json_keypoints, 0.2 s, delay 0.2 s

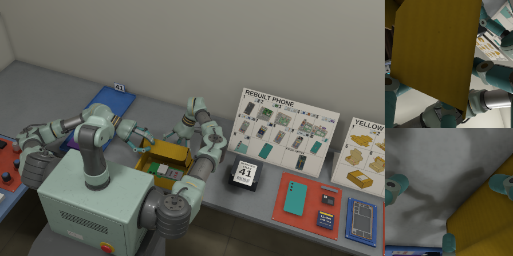R 579 -20 847, -25 27 -93, -97 0 26, 97, tips 0 -57 147, 49 28 147, -49 28 147. L 457 41 966, 7 -89 -44, 97 17 -18, 32, tips 0 31 146, 12 -15 143, -18 -11 144. Base. Camera -529 -425 2151, 68 20 -71, 34 -94 6
{"right": {"points": [608.9, -52.9, 957.9, 635.4, -19.8, 831.2, 522.0, -20.0, 861.9], "thumb": [0.0, -57.0, 146.7], "index": [49.0, 28.5, 146.8], "middle": [-48.9, 28.2, 146.9]}, "left": {"points": [448.8, 148.3, 1019.5, 482.5, 45.4, 961.5, 432.3, 36.8, 970.8], "thumb": [0.0, 31.2, 146.0], "index": [11.9, -15.1, 142.6], "middle": [-18.1, -11.1, 144.3]}, "base": [0.0, 0.0, 0.000]}

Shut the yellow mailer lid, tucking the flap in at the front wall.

{"right": {"points": [609.4, -53.0, 957.7, 636.0, -19.8, 831.0, 522.3, -20.1, 861.8], "thumb": [0.0, -57.2, 146.7], "index": [49.7, 28.0, 146.7], "middle": [-49.2, 28.5, 146.9]}, "left": {"points": [414.7, 149.5, 980.4, 463.6, 46.2, 933.9, 407.2, 36.9, 930.4], "thumb": [0.0, 32.5, 146.5], "index": [17.9, -12.0, 145.3], "middle": [-18.1, -10.1, 145.2]}}
